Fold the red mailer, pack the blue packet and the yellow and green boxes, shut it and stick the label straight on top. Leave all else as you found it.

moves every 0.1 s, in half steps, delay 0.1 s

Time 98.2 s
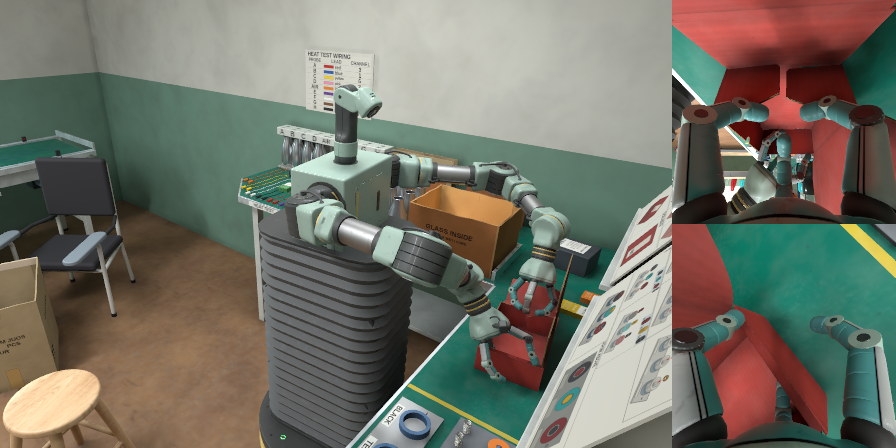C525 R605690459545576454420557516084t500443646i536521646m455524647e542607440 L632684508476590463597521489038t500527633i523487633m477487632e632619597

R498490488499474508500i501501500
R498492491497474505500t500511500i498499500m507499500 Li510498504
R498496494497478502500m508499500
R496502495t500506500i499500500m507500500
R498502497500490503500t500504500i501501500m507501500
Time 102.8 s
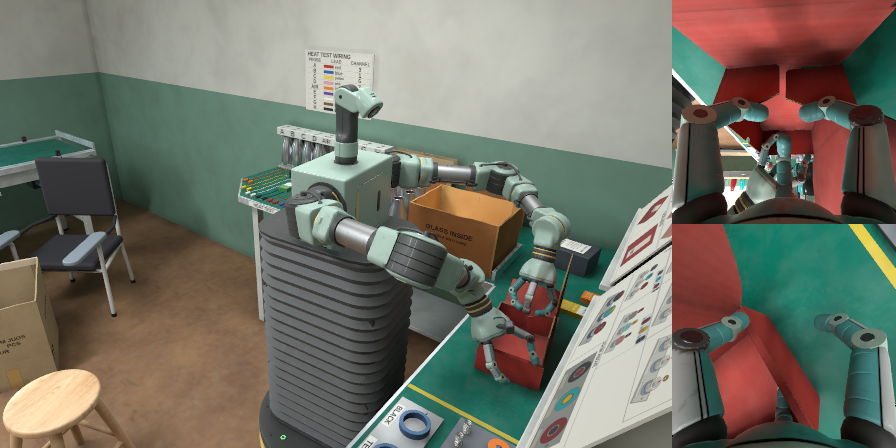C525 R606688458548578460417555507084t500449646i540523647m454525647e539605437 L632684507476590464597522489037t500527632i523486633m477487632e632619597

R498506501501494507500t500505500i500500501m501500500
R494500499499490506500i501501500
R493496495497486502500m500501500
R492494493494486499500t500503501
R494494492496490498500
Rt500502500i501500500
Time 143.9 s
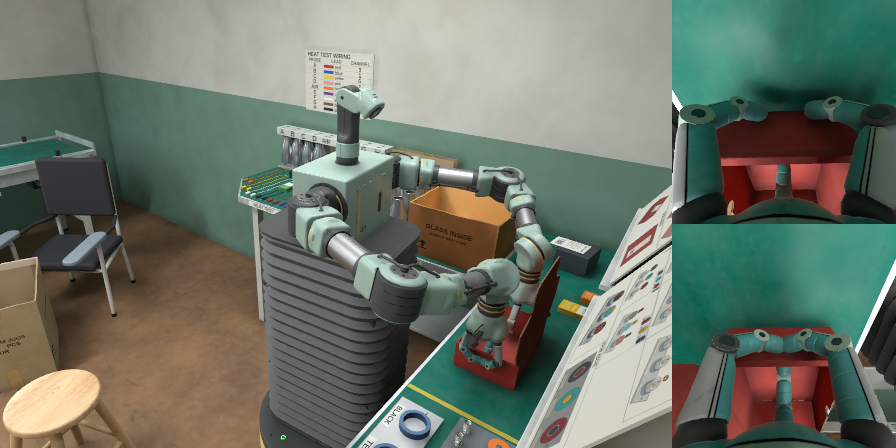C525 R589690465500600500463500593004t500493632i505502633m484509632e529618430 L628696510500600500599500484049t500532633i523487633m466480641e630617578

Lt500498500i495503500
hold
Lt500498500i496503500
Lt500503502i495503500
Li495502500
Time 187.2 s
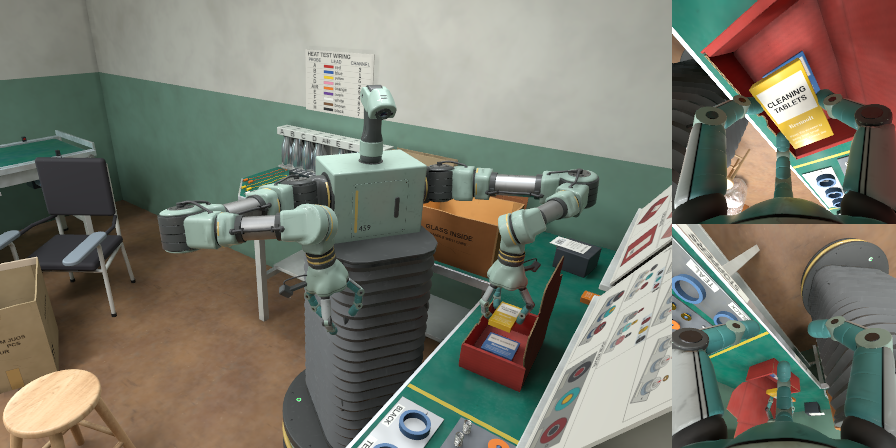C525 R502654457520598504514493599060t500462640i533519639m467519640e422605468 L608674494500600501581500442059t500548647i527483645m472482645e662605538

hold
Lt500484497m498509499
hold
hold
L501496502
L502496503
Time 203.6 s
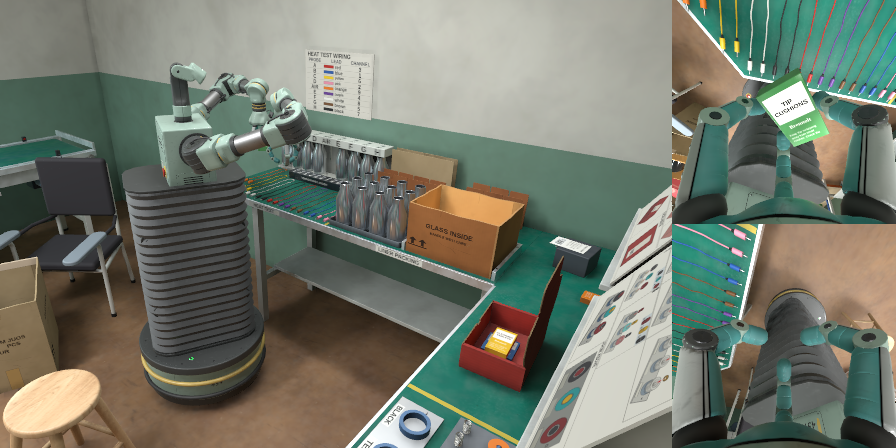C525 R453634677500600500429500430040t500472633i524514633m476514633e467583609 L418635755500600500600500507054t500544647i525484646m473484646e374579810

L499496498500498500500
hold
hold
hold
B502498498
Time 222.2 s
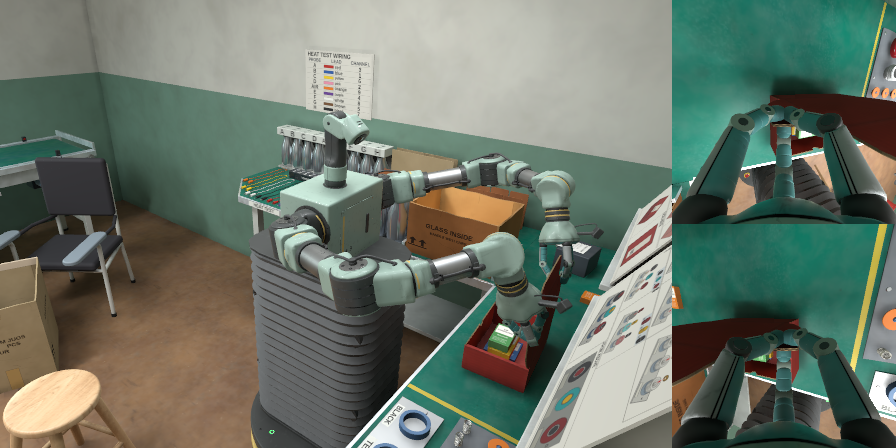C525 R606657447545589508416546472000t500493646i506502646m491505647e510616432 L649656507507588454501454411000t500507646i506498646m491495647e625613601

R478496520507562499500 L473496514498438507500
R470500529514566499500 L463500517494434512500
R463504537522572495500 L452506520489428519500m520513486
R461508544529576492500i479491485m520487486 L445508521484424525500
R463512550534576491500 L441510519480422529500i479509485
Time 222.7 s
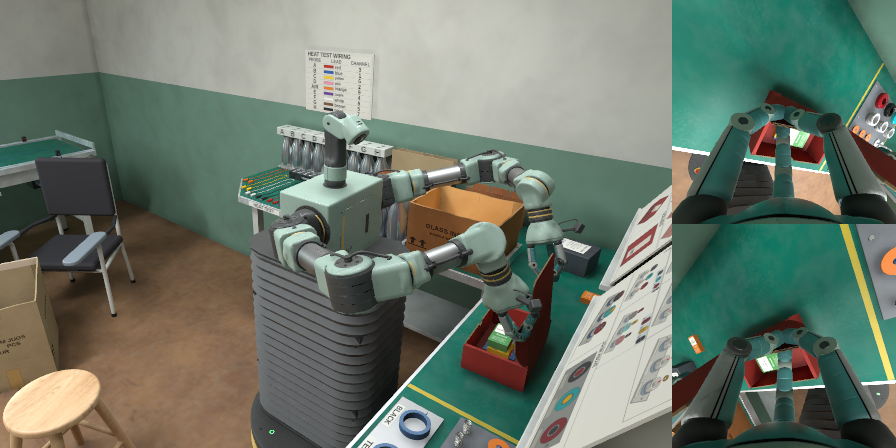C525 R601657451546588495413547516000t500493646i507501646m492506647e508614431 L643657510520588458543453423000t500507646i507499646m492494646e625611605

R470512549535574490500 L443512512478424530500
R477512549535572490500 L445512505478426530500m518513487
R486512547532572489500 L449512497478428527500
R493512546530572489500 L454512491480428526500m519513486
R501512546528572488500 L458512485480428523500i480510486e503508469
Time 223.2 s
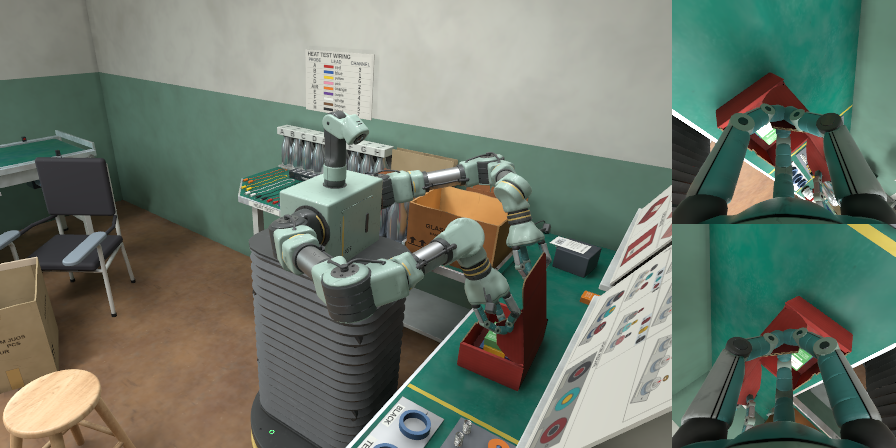C525 R596659460549587490437543565000t500493646i506502646m492505647e507618430 L633659512526586457582457462000t500507646i506498646m492495646e625614607

R504512543527568486500i480490486 L461512483478430520500
R498518540519558482500 L463516489477442513500
R492522535511544478500m521487485 L463522496477456503500
R482530529503526478500 L467530506476476496500
R477534526497512480500 L469534512478492492500
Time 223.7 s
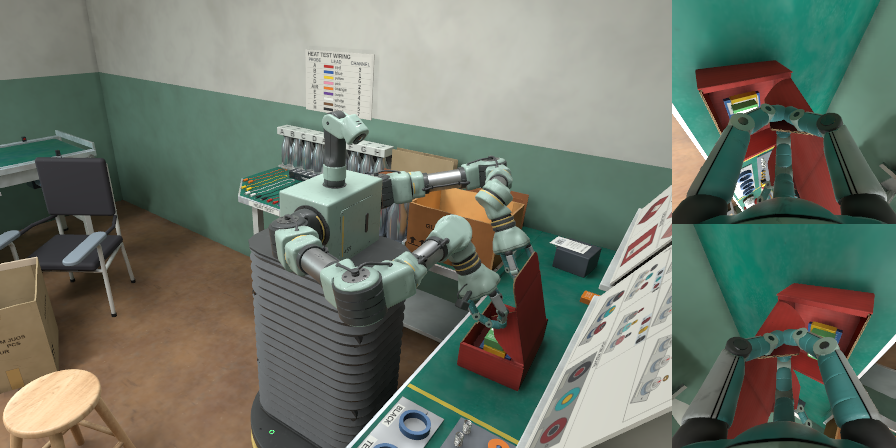C525 R596662467553582481474538589000t500493646i506502646m491505647e512621432 L626662510536582456593463505000t500507645i506499646m492495646e626616603

R475538520492500483500 L474538516480504491500
R475540517489492486500 L478540517483514488500
R477542513486488488500 L481540518487518487500
R479540509483484491500 L485538517490520485500
R482536507482486494500e491516495 L487536516493520485500
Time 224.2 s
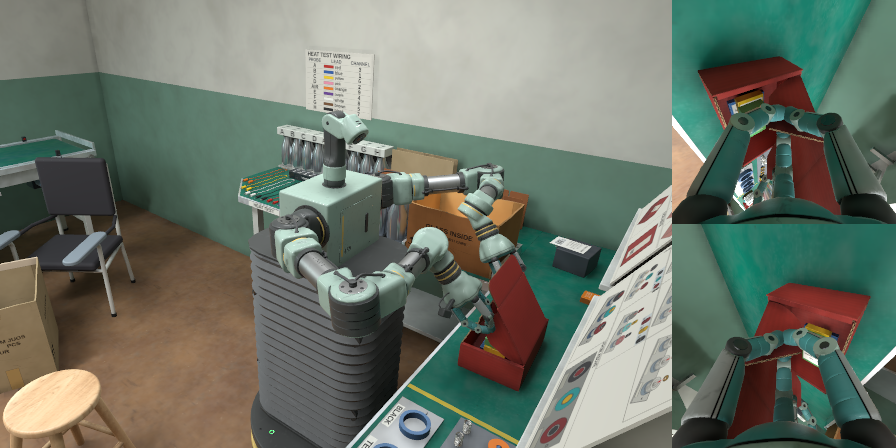C525 R591669470564573476478547585000t500493646i506502646m491505647e509628430 L622669513540572444589455506000t500507645i506499646m492495647e627625610

R486532508481486492500e496474501 L490532513495518484500
R488530504482490494500e503434507 L493528511495516484500
Re505432509 L495518507
R493512501 L495510504
hold
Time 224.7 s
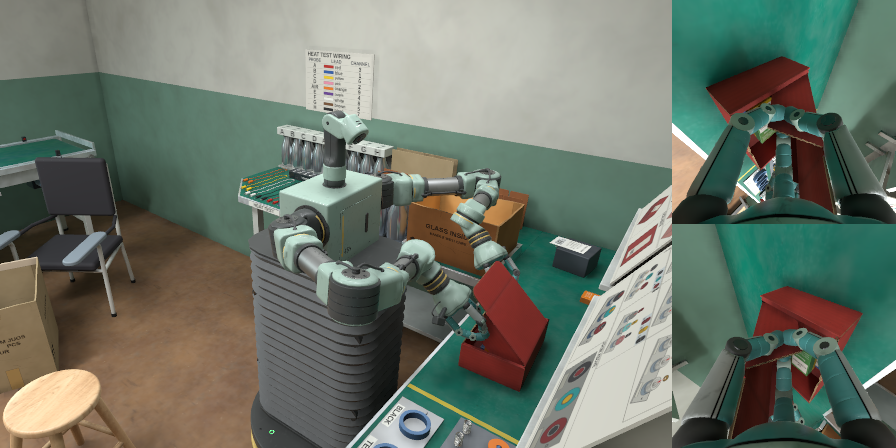C525 R589673471568568472476557579000t500493646i506502646m491505647e509621430 L621673515541566438585447500000t500507645i506499646m491494647e626630615

R497504500 L497502500
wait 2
Rt500509495i487494492m515492491
Rt500502499i497498498m504498498
Rt500499500i501500500m499500500
Rt500498500i502501500m498501500
Rt500497500i503502500m497502500
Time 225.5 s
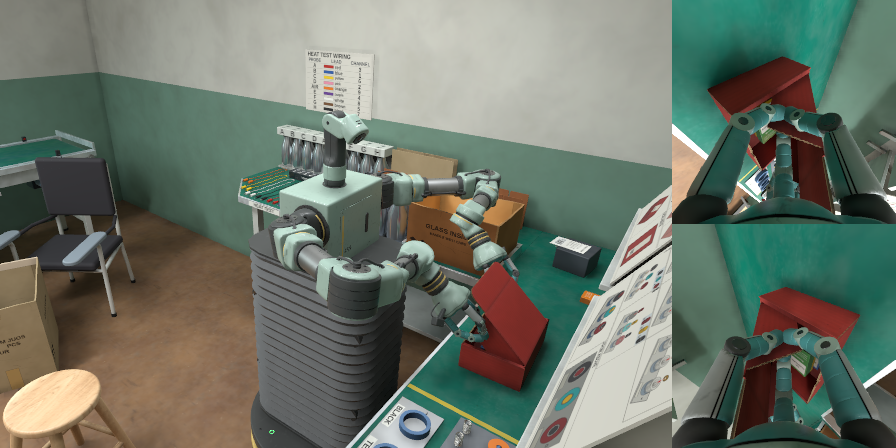C525 R589674471568568472475557579003t500492646i508502646m490506648e509618431 L621674515541566438585447500000t500507645i506499646m491494647e626631615

Rt500495500i505503500m496503500
Rt500491500i507505500m495503499
Rt500490500i507506500
Rt500494500i504504500
Rt500499500
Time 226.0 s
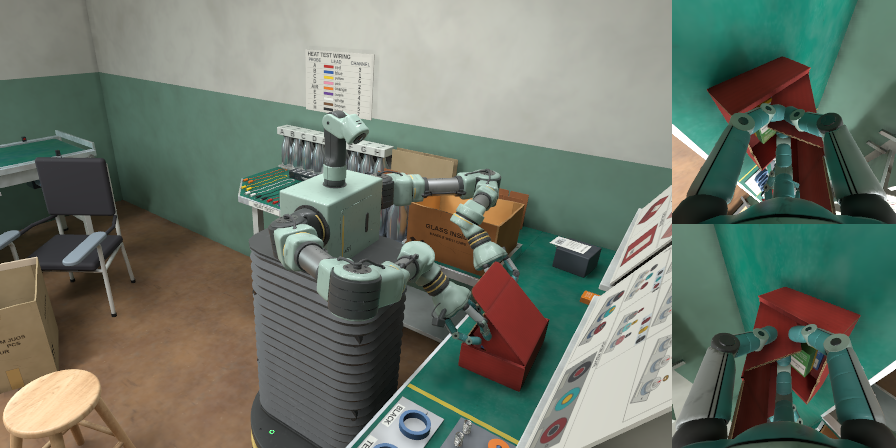C525 R589674471568568473475557578020t500481646i515508646m485509646e509619431 L621674515541566438585447500000t500507645i506499646m491494647e626631615

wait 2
R493492503
R478476515
R462460513500498503500
R442452488502494512500
R435450457503488523500
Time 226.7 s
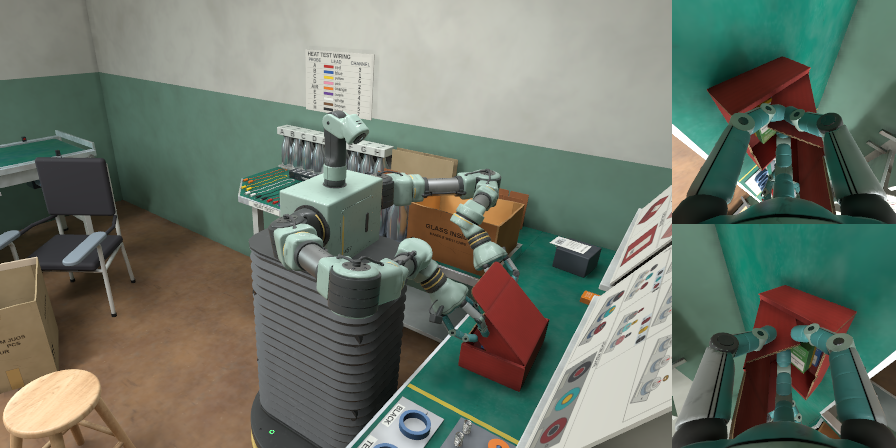C525 R587672472568568473474557578021t500481646i516509646m484509646e509617431 L621674515541566438585447500000t500507645i506499646m491494647e626631615

R448444442507480541500m501500500e407468477
R475432446508472555500e444454494
R514424473512466567500
R552422504513462571500
R584438538515462570500
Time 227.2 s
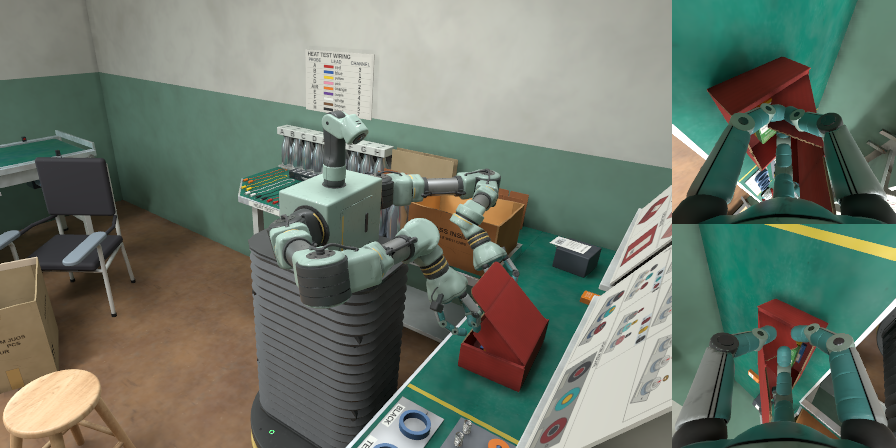C525 R579660463546588485447541574021t500481646i516509646m485509646e499605430 L621674515542566438585447499000t500507645i506499646m491494647e626631615

R606456559514466563500
R615478570511472552500
R615494570508478542500
R608506568505482532500
R598514562503486523500
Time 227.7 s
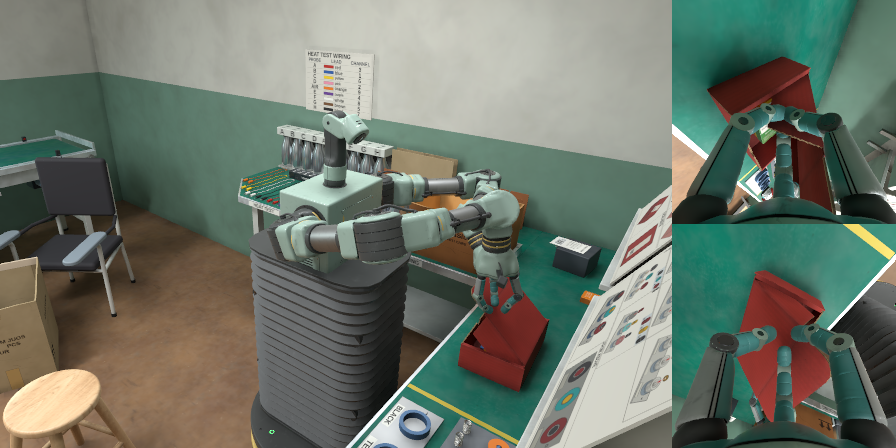C525 R599654474509600498422509562021t500481646i516509646m485509646e530597452 L621674515541566437585447499000t500507645i506499646m491494647e626630615

R569524555502490516500
R542528546
R517522528
R504512515
R499504506500500500500
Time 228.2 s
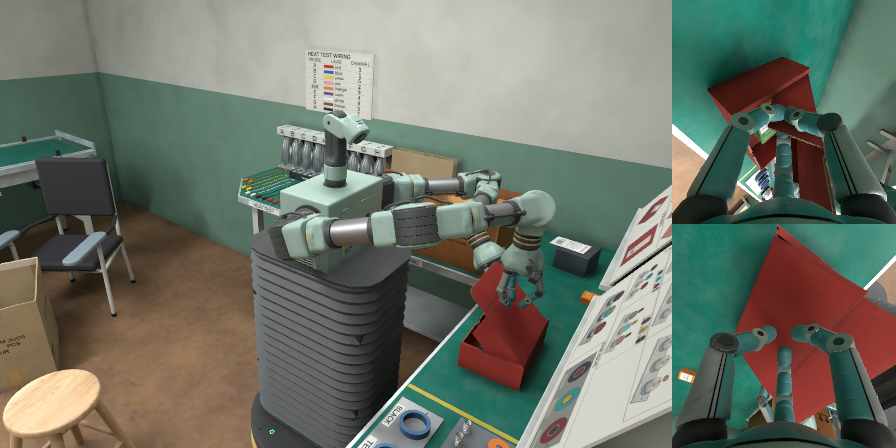C525 R610658484500600500419500558021t500481646i516509646m485509646e542600464 L621674515541566437585447499000t500507645i506499646m491494647e626630615

R498500501
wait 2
Lt500490495i486506491m515510491
Lt500497499i496502498m504503498
Lt500501500i501500500m499500500
Lt500502500i502499500m498499500
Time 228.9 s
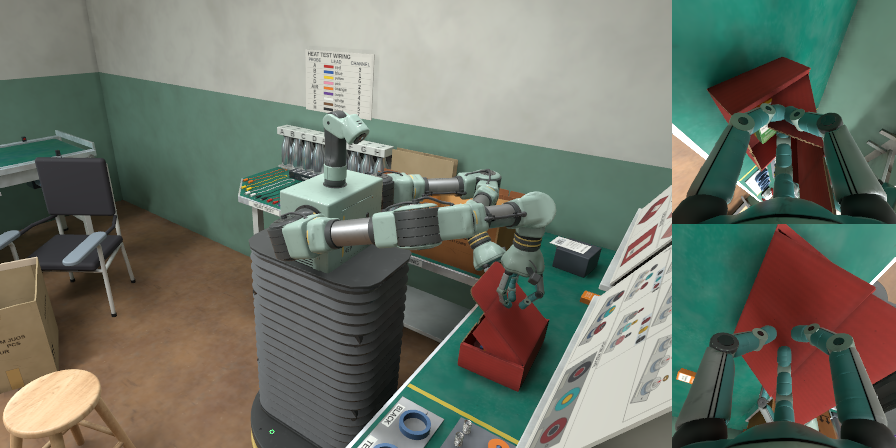C525 R611659484500600500419500558021t500481646i516509646m485509646e543600465 L621674515541566437585447499001t500507646i507499646m491494647e626630615

Lt500503499i503499499m498498499
Lt500504499i504498499m497498499
Lt500514500i511492500m490494499
Lt500518501i515490501m487493500
Rm499500500 Lt500513501i512491501
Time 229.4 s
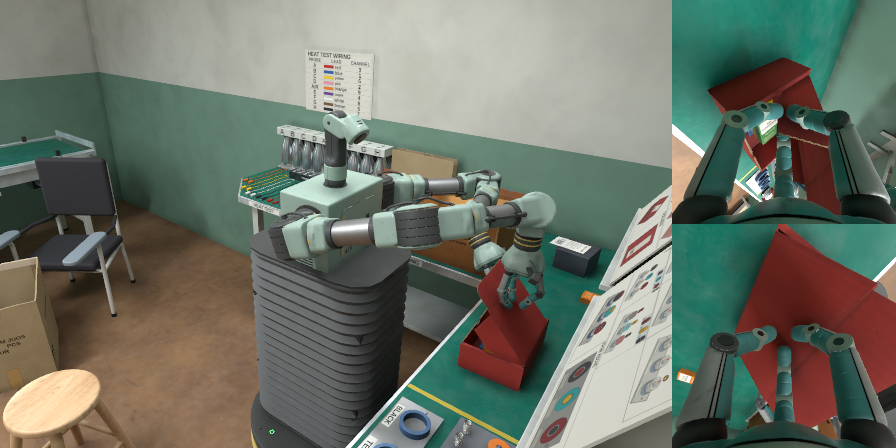C525 R611659484500600500419500558020t500481646i516509646m485509646e543600465 L621674515541567438585447499013t500515645i512495645m486491646e626631615

hold
Lm498499500
hold
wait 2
Rm500501501 L494494502
L480478513
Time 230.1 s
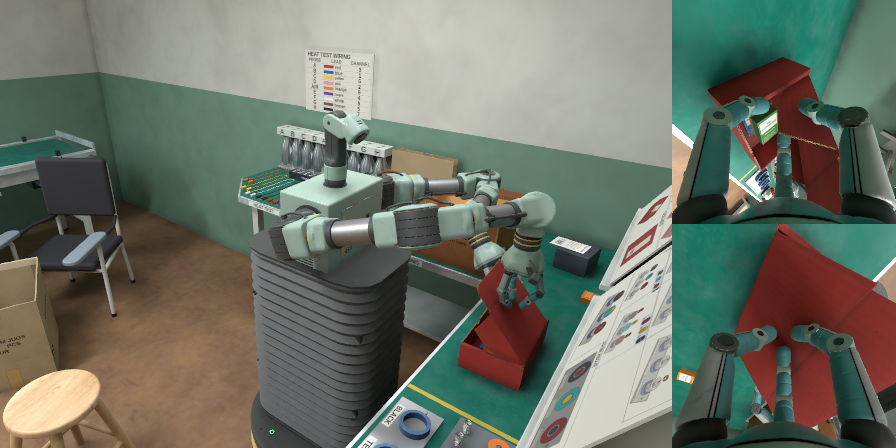C525 R611659484500600500419500558020t500481646i516509646m484508646e543600465 L621674515541566437585447499039t500528646i524486646m476486647e626631615

L474460531
R496498501 L491452556505508503500
L521456571512516508500
L562470555524528517500
R493504503m500502500 L591482522529538523500e485470548
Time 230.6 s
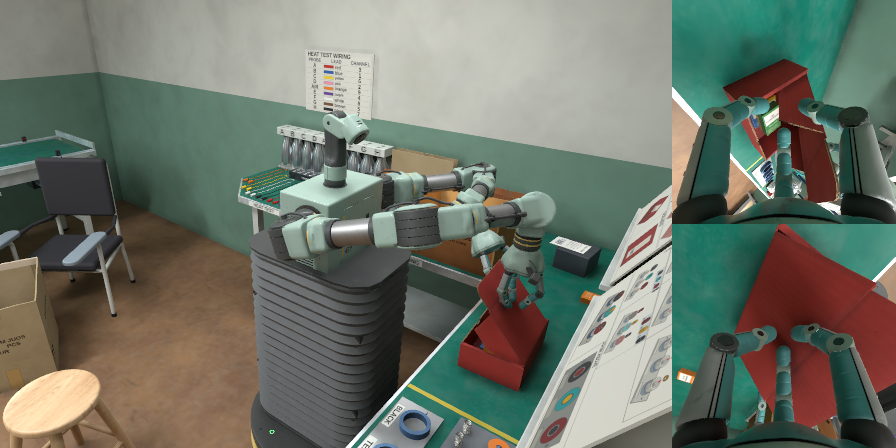C525 R611659484500600500419500558020t500481646i516509646m484508647e543600465 L620668524537570438586449493039t500528646i524486646m476486647e624627623

R480522511500502500500 L605490478532544528500
R467542519 L605496442531546529500
R460556524i500500501 L592502416530546528500
R462558523502502499500 L577506400528544526500
R469560519i500501501m499503501 L554514388524538524500
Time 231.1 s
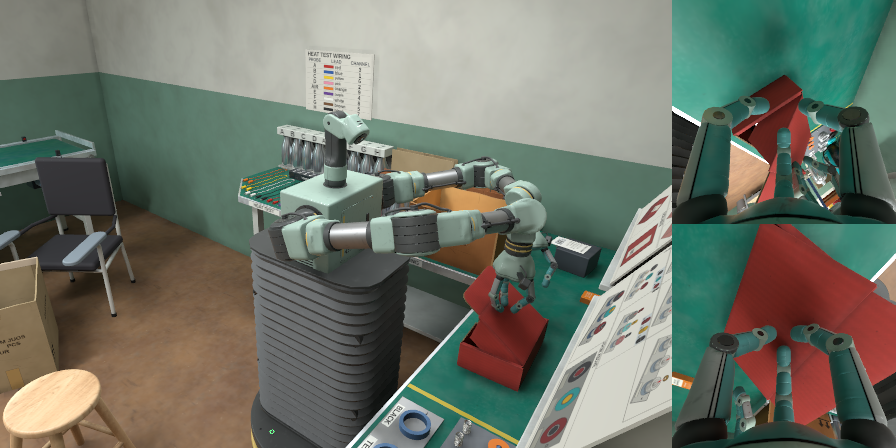C525 R607665487500600500419500559020t500481646i515508646m485508646e541602461 L640668518506586450586470459039t500528646i524486646m476486647e625621620

R476560514 L531520375521532519500
R483550511 L509524367518528516500
R488534507 L498528363516524513500
R497500500i501501501 L487530372513520510500
R507466492 L481528387511516507500
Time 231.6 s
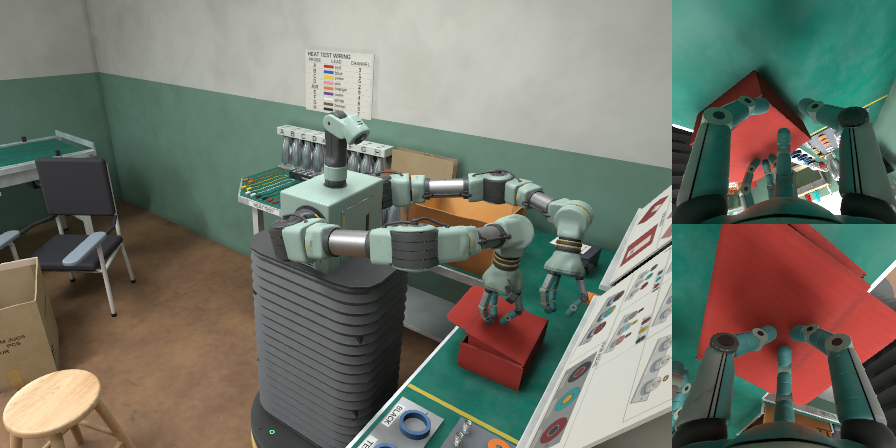C525 R603675489500600500420500559020t500481646i515508646m485509646e540608457 L645673493484592464578490438039t500528646i524486646m476486647e625620583

R516436488i501502501 L475528402509512505500
R520410484i501501500m499500500 L461532416505508503500
R522392483i500500499m500498500 L449536430
R522378485 L455528454500502500500
R516372495
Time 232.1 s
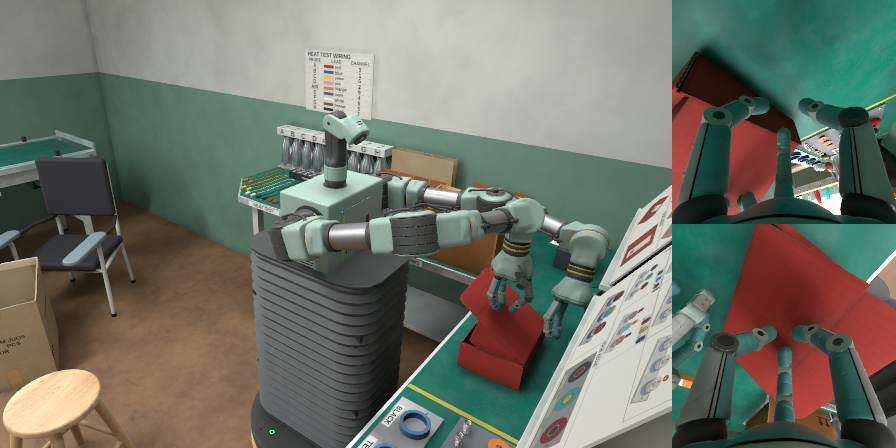C525 R607661486500600500420500559021t500481646i516510647m484510647e541602461 L639680475477593470573496432039t500528646i524486646m476486647e614624554

R492386525
R464404554
R438424580
R426440590
R417472589
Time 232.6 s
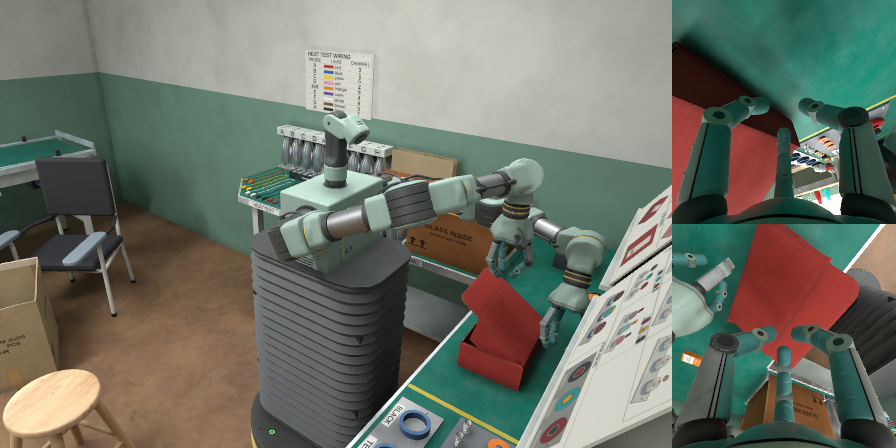C525 R603641494500600500419500559021t500481646i515509646m484509647e538589467 L637682473478593470573495432039t500528646i524486646m476486647e612626551

R417504582
R435518557
hold
R484504512
hold
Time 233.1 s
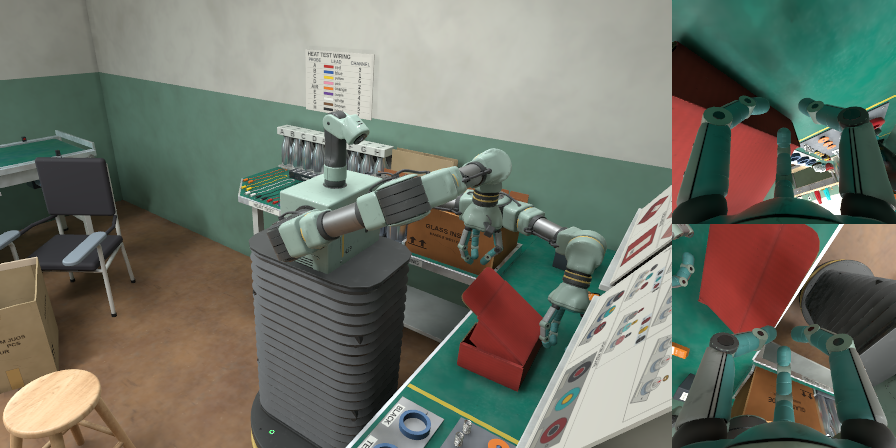C525 R591641506500600500420500559021t500481646i515509646m484509647e534586465 L637682473478593470573495432039t500528646i524486646m476486647e612626551

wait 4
L495498504
L493498503
hold
hold
L495496504
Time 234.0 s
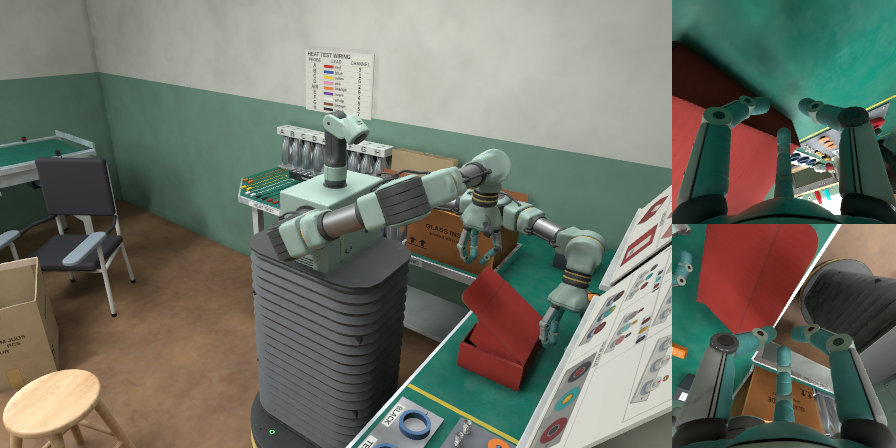C525 R591641506500600500420500559021t500481646i515509646m484509647e534586465 L636682473478593470573495432039t500528646i524486646m476486647e613626552

hold
hold
R489516506t500504501i497498501m505497500 L489506512
R483534514 L482516517
R477550519t500504500i496497500m505497499 L481522521
R475554520t500506500i495497500m505497500 L481520518
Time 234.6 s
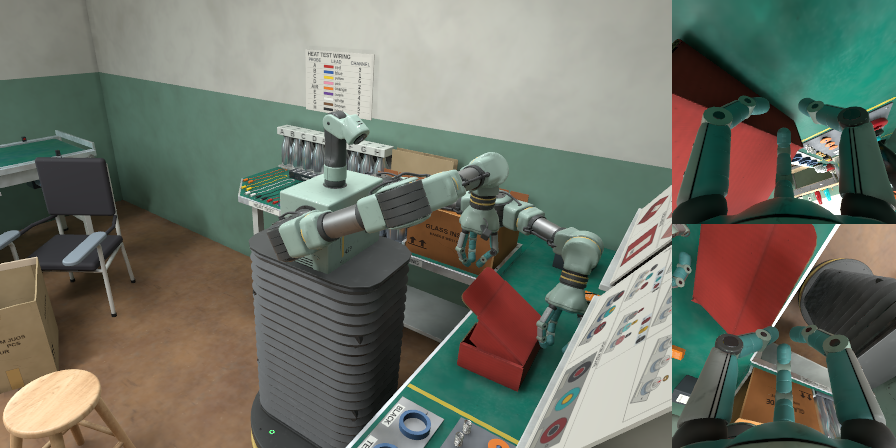C525 R589645507500600500420500559014t500485647i513508647m488507647e534587464 L635683474478593470573495432039t500528646i524486646m476486647e614626554

R477554519i495497500m505497500 L484512512
R478552515t500505500i495497500 L489506509
R486548508t500506500i494497500m505497500
R496544501t500505500i495497500
R502532499t500503498i495497497m505497497
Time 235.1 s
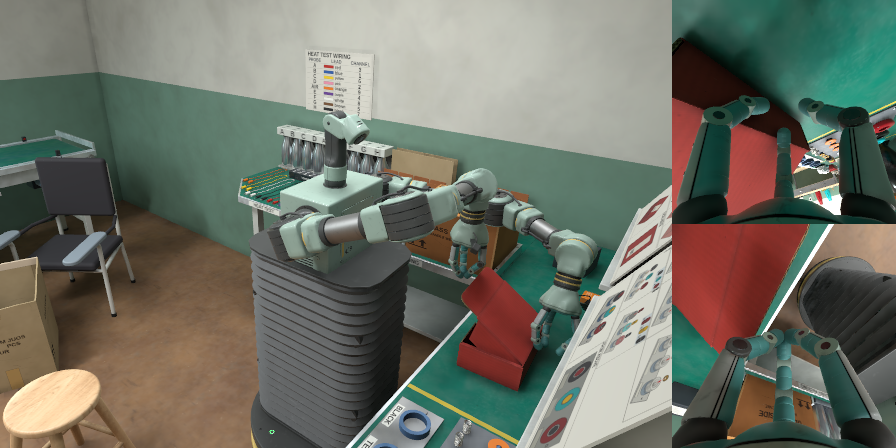C525 R586655510500600500420500559000t500492647i507504648m493504648e536593461 L633685476478593470573495432039t500528646i524487646m476486647e617627558

R505520496t500506497i492495496m508496496
R503512498 Li500499500
R503508498
R505510496m507496496
R508514494
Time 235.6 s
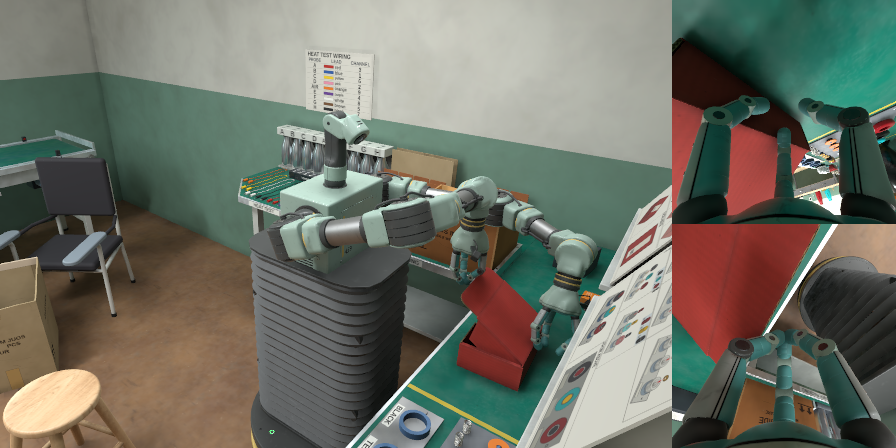C525 R587659510500600500419500559000t500494647i506504648m494504648e537596460 L633686476478593470573495432039t500528646i524487646m476486647e617627558

R513520490498498497500
R516526488494498492500t500503498i493495496 Li499497500
R520540484486500483500i494495496m506495496 Li499495501
R523552481480500475500t500501499m506495496 L493500501501498502500m499495501
R530560476475500469500 Li500493501
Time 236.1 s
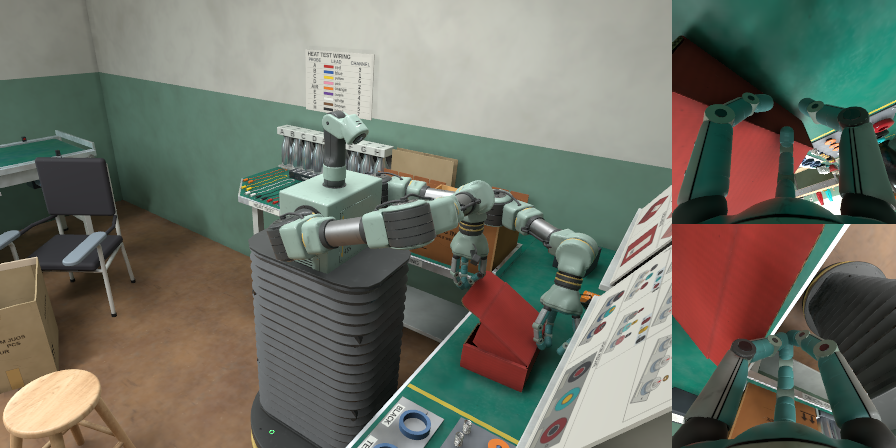C525 R588664508508600494420510559000t500499644i506508649m494508648e538597460 L634685476479593469573494432036t500528646i526494646m477493645e616627558

R537562473473500463500t500498500 Li499490501m497492502
R542558469473500463500t500497500 Li498488501m496491502
R539548472473500463500i493494496 Li498489501m496490502
R537538473474500464500 L488502502i497489500m497490502
R537530473474500464500 Li497490500m498490502
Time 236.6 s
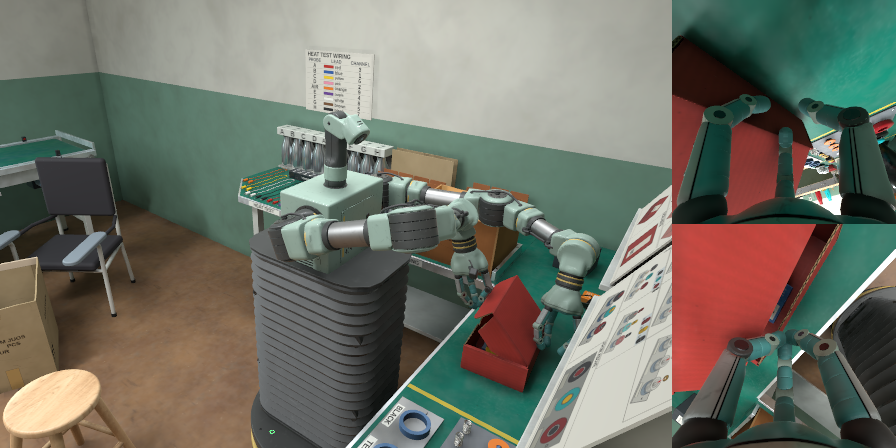C525 R596674503529593478425537555000t500495645i506505648m493505648e539600461 L634685476477593470573496432039t500528646i525487647m476488646e616627557

R536522474477498467500i494496496 Li498492500
R533516477480498472500 Li499495500
R522508483487498480500t500502499 Li498497500
R513502490m506497497 Lm499497501
Li498498500m500497501
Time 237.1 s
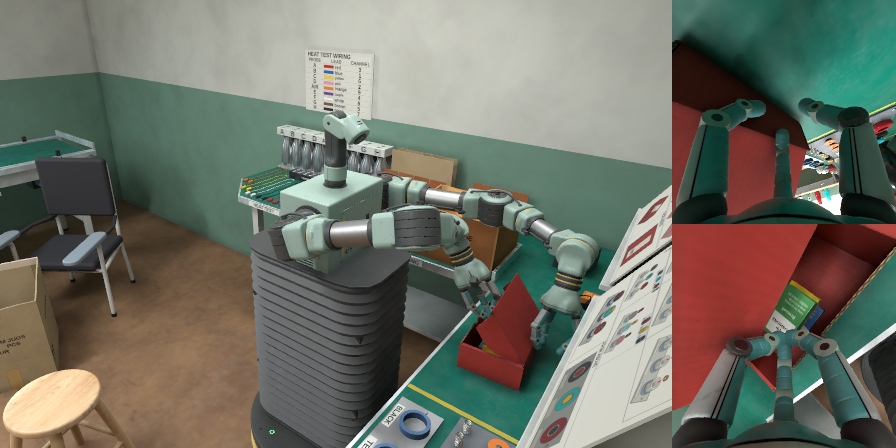C525 R603678498547582466434558548000t500494646i506505648m493505648e542601463 L634685476477593470574496433043t500528646i523480647m475483647e616627558

Li498499500m500498501
Li499500500
Lm500499500
R494498502t500501499i494497497 Li499501500
R474492518498500497500t500495500i500500498m500500498 Li499502499m500499499
R447484537495500494500t500485501i510506500m490506500 Li500502499m500500499
R426470554493500491500t500484500i517510500m483510500 Li500502499
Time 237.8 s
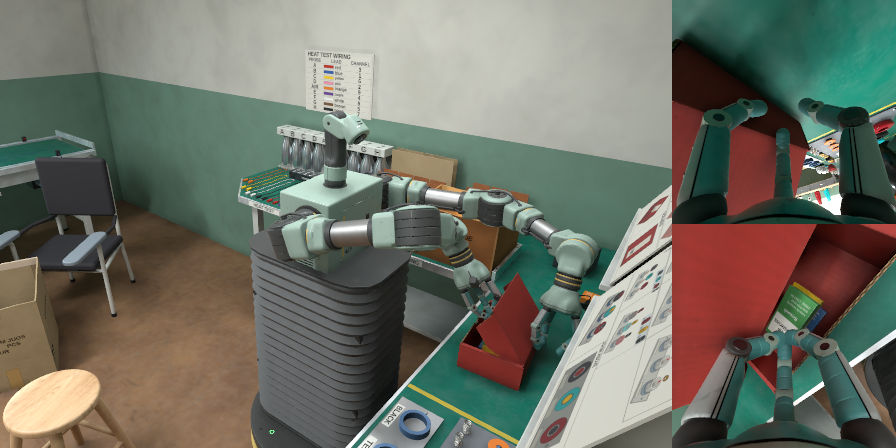C525 R602677499548580465435560547001t500492645i507505647m493505647e542600465 L633685476477593470574496433040t500528646i522483647m476484647e616627558

R418454561491500489500t500481501i516509500 Li502503500
R422428557493502491500t500486501i510505500m490506500
R438406544494502492500t500492501m496502500 Lm500500501
R471392518t500499500
R507392492t500503500
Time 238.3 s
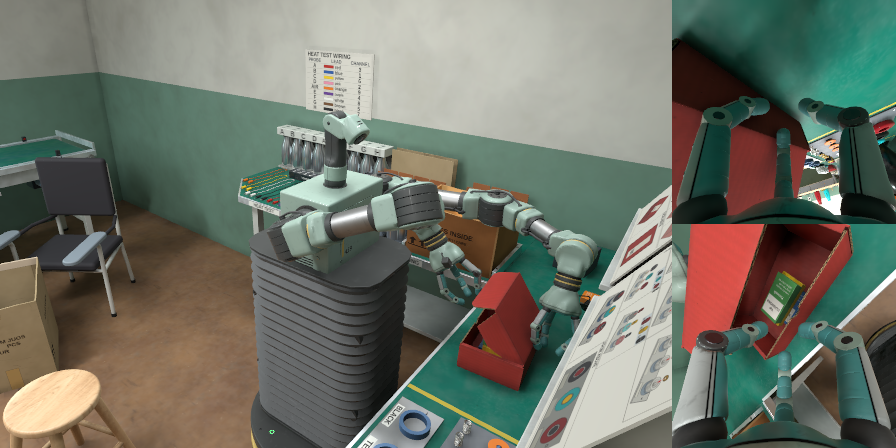C525 R589668508553575461439566544041t500470647i523514647m477514647e542590472 L633686476477593470574496433040t500528646i524486646m475485646e617628558

R542404466
R561422454i500499499m500499499
R552448459t500501500i499499499
hold
Lm500501499
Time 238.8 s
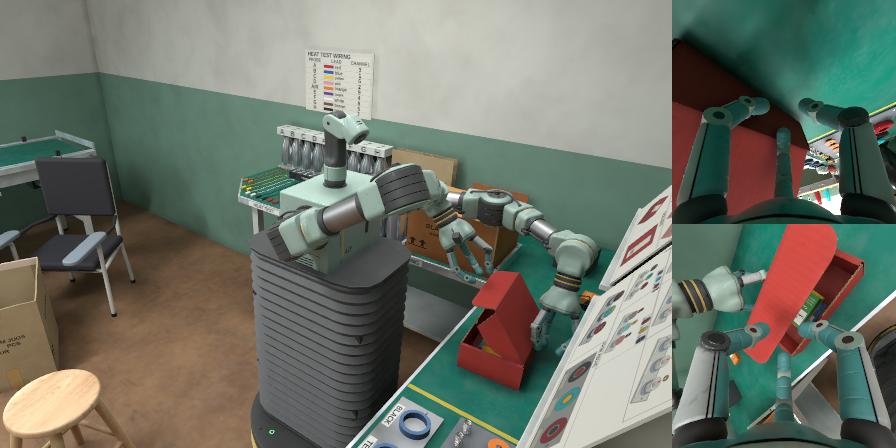C525 R595650504553575460440566544038t500473647i523514647m477514647e534582469 L633686476477593470574496433039t500528646i524486646m476485647e616628558

hold
hold
hold
R513500490499498498500 L497496505500498500500
R525504480 L495498507
R536506471498496497500 L495496507500496500500
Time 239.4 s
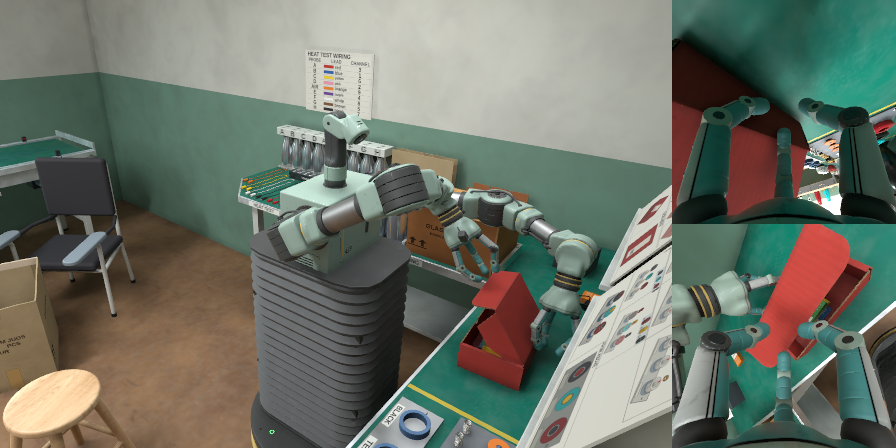C525 R597649502554575460440567544038t500473646i523513646m477513646e533582468 L633686476478593470574496433039t500528646i524486646m476486646e617628558

R536510468
R525520477
R510530490
R497540500
R493546503 L497498502
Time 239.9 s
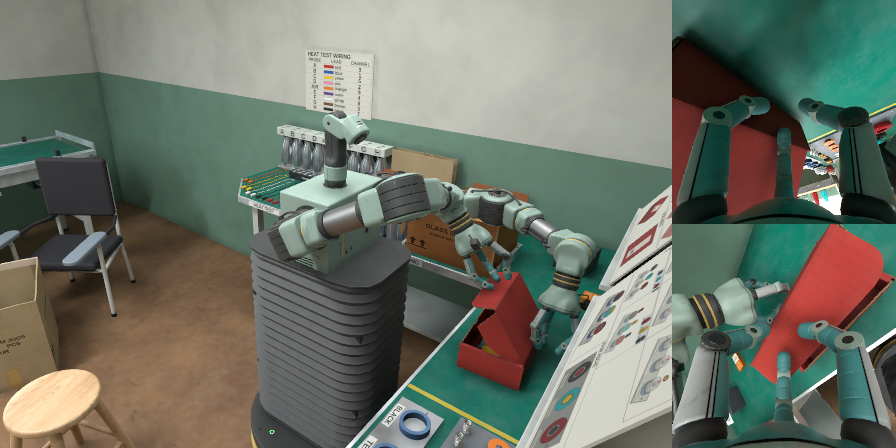C525 R603652497555574461440568542037t500473646i523513646m477513646e534586465 L633685476478593469575496434039t500528646i524487646m476486646e617627559

R491548505m500501501 Li500498501
R494548505
R494546502
R496546501499500498500
R493552503495500494500 Li500498500
